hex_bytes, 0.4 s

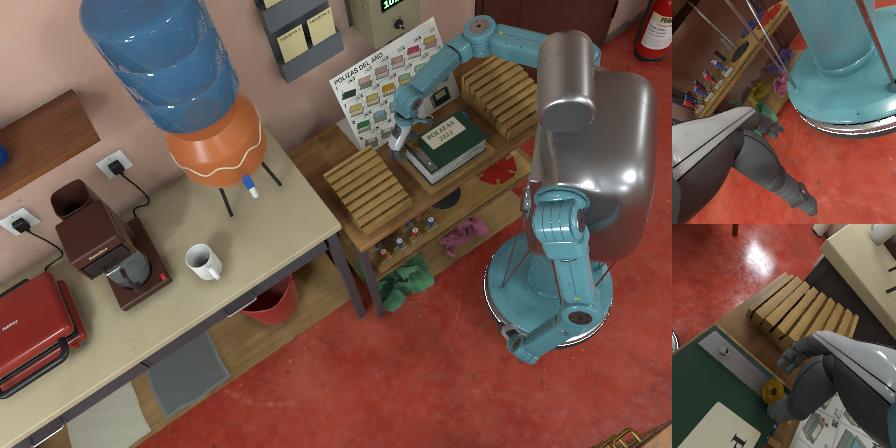R -18 1505 1082, 31 93 21, -78 37 -50, 49, tips 6 13 124, 24 77 125, 6 77 125. L 271 1921 537, 4 99 -14, 31 -14 -94, 96, tips 15 12 123, 21 -106 124, 4 -106 125. Base. Camera 2327, -15 87 48, 99 17 0

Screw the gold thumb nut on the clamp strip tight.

8B48897C67E78067EB80685282A805800800800800800800800800800800800800000800800800800800800800800800800800800
